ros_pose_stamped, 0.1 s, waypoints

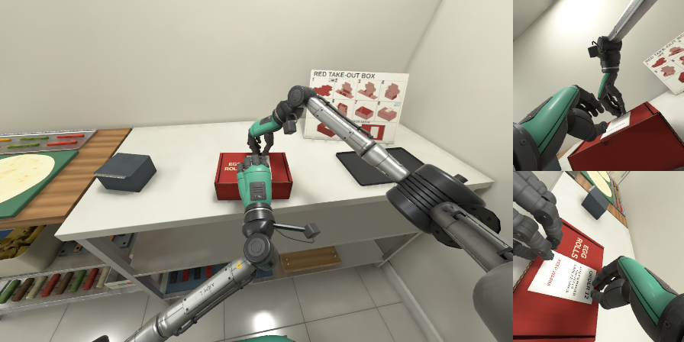R 621 -104 97, 12 -5 -99, 36 93 0, 6, tips 15 37 124, 21 57 126, 4 57 125, -12 58 121, -28 59 110. L 496 -78 121, 87 -7 -49, -49 1 -87, 17, tips 15 -31 124, 21 -63 125, 4 -64 125, -12 -63 121, -28 -66 109. Base. Head -8 35. Camera 140 -13 446, 74 -12 -66, -15 -99 2
right_pose: {position: {x: 0.6208, y: -0.1040, z: 0.0965}, orientation: {x: 0.184, y: 0.981, z: -0.014, w: 0.061}}
right_gripper: {position: 0.0057}
right_thumb: {thumb_x: 0.0153, thumb_y: 0.0366, thumb_z: 0.1241}
right_index: {index_x: 0.0209, index_y: 0.0574, index_z: 0.1255}
right_middle: {middle_x: 0.0039, middle_y: 0.0570, middle_z: 0.1253}
right_ring: {ring_x: -0.0123, ring_y: 0.0576, ring_z: 0.1212}
right_little: {little_x: -0.0275, little_y: 0.0595, little_z: 0.1096}
left_pose: {position: {x: 0.4964, y: -0.0782, z: 0.1212}, orientation: {x: -0.595, y: 0.624, z: -0.377, w: 0.340}}
left_gripper: {position: 0.0174}
left_thumb: {thumb_x: 0.0151, thumb_y: -0.0308, thumb_z: 0.1239}
left_index: {index_x: 0.0211, index_y: -0.0629, index_z: 0.1254}
left_middle: {middle_x: 0.0040, middle_y: -0.0635, middle_z: 0.1248}
left_ring: {ring_x: -0.0122, ring_y: -0.0632, ring_z: 0.1215}
left_little: {little_x: -0.0275, little_y: -0.0655, little_z: 0.1095}
base: {forward: 0.0000, left: 0.0000, turn_left: 0.000}
head: {pan: -0.147, tilt: 0.605}

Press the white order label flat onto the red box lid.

right_pose: {position: {x: 0.6211, y: -0.1045, z: 0.0927}, orientation: {x: 0.186, y: 0.981, z: -0.015, w: 0.060}}
right_gripper: {position: 0.0075}
right_thumb: {thumb_x: 0.0155, thumb_y: 0.0371, thumb_z: 0.1244}
right_index: {index_x: 0.0209, index_y: 0.0594, index_z: 0.1265}
right_middle: {middle_x: 0.0038, middle_y: 0.0573, middle_z: 0.1252}
right_ring: {ring_x: -0.0122, ring_y: 0.0585, ring_z: 0.1220}
right_little: {little_x: -0.0274, little_y: 0.0611, little_z: 0.1096}
left_pose: {position: {x: 0.5128, y: -0.0350, z: 0.1195}, orientation: {x: -0.594, y: 0.659, z: -0.349, w: 0.302}}
left_gripper: {position: 0.0175}
left_thumb: {thumb_x: 0.0149, thumb_y: -0.0305, thumb_z: 0.1238}
left_middle: {middle_x: 0.0040, middle_y: -0.0636, middle_z: 0.1248}
left_ring: {ring_x: -0.0122, ring_y: -0.0634, ring_z: 0.1215}
left_little: {little_x: -0.0277, little_y: -0.0657, little_z: 0.1095}
base: {forward: -0.0003, left: 0.0000, turn_left: 0.001}
